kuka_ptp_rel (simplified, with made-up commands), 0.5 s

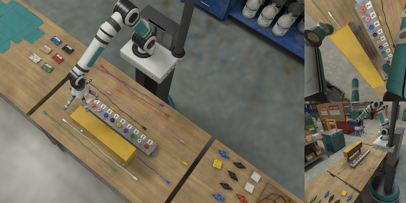R joints 7 16 110 -1 54 -101, 546 -58 409, 1 -1 -100, -7 100 -1, 137, tips 0 -76 147, 113 -37 129, 45 62 147, -45 62 147, -113 -37 129. Torso joints 910. Base. Camera 937 642 1965, -37 -22 -90, -61 79 6

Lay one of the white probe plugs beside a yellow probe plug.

PTP_REL {A1 -7.68, A2 9.12, A3 -15.09, A4 -1.04, A5 4.99, A6 -1.90}
GRIP(102.8)
SET_thumb({thumb_x 0.0, thumb_y 9.8, thumb_z 0.2})
SET_middle({middle_x -10.2, middle_y -13.9, middle_z -0.1})
SET_ring({ring_x 10.2, ring_y -13.9, ring_z -0.1})
